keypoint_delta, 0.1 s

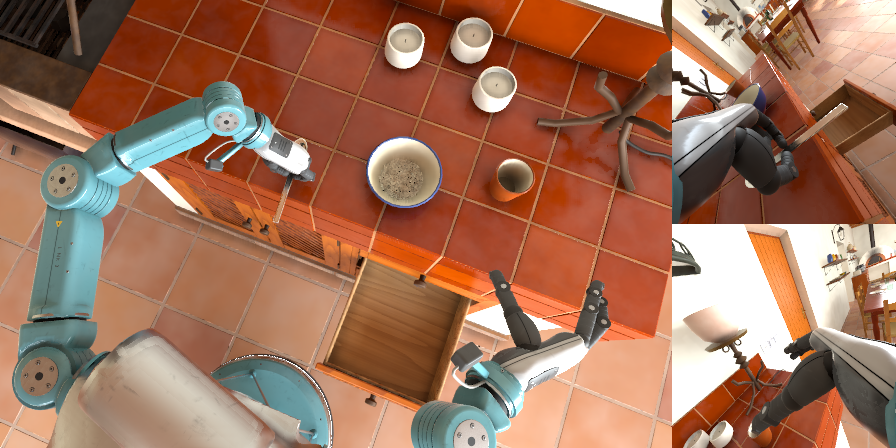R 255 616 86, 18 40 90, 98 -9 -16, 96, tips 15 -12 123, 21 106 124, 4 106 125. L -93 940 354, 0 100 0, -96 0 28, 2, tips 18 -34 107, 19 -57 108, 6 -45 63. Camera 1857, -1 97 26, 100 1 0

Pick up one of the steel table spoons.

R500500500 L503509497503500500493500500t501494497i501506497m500500500
